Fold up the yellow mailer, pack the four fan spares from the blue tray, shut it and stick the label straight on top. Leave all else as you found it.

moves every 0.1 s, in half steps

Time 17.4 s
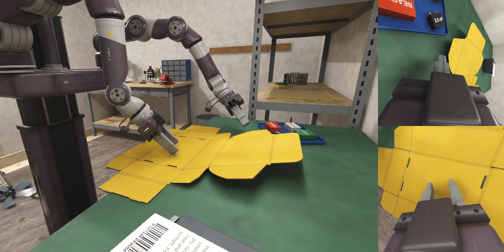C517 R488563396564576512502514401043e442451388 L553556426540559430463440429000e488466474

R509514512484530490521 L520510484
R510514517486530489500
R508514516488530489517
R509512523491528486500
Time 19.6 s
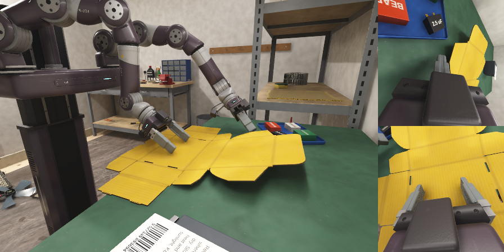C517 R492563403575557466459500409094e443462421 L556559420539559430463440429000e489474471

L511522455
L500504465
L489482475
L482462490
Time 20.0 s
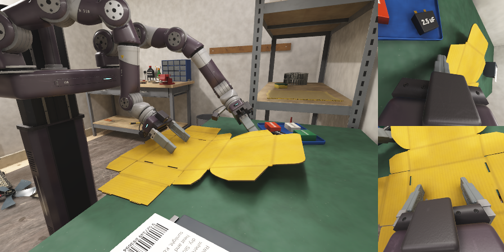C517 R492563403575557466459500409094e443462421 L557559413539559429463440429000e488477467

L476448498
L463438501
L453434497
L451444482
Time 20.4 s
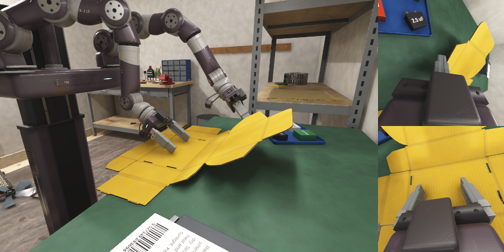C517 R492563403575557466459500409094e443462421 L549547414540559430463440429000e486461467

L454458469
L473480467
L494502474
L523528497
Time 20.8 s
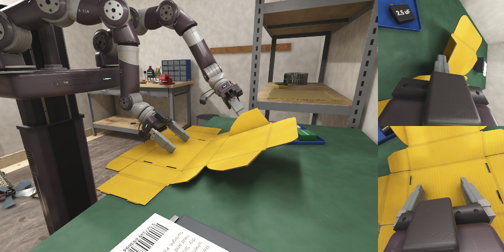C517 R492563403575557466459500409094e443462421 L546544408539559429462440429000e483455463

R496516499 L543550516
L556572507
L554578488
L534552485
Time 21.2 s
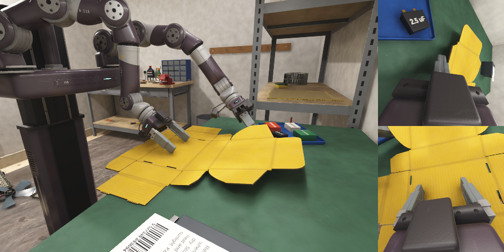C517 R492563403575557466459500409094e443462421 L557559409538559429462440429000e487474464

hold
L500498498
hold
hold
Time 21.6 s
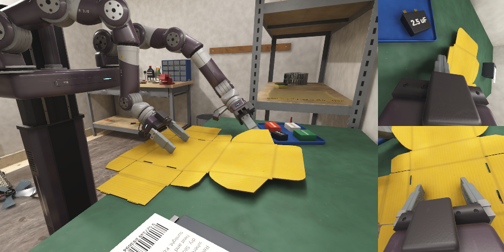C517 R492563403575557466459500409094e443462421 L557559408539559429462440429000e487478464

hold
L500502498
hold
hold
hold
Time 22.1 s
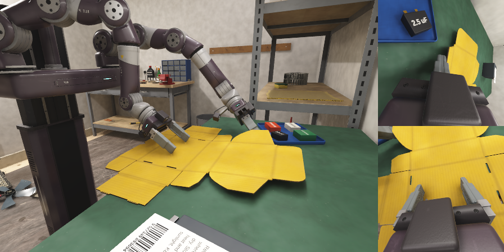C517 R492563403575557466459500409094e443462421 L557560408539559429462440429000e487478464

L489510477
L480520454
L476514447
L474500453500500502500
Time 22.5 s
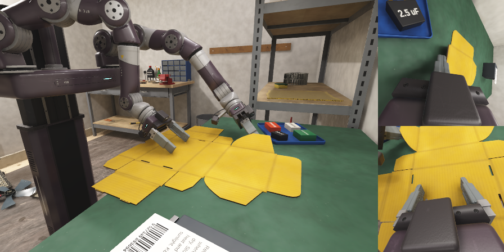C517 R492563403575557466459500409094e443462421 L555561402539559429462440429000e486480460

L474478471496500507500
L474456490493500513500
L475432500492502519500
L474418506490504526500
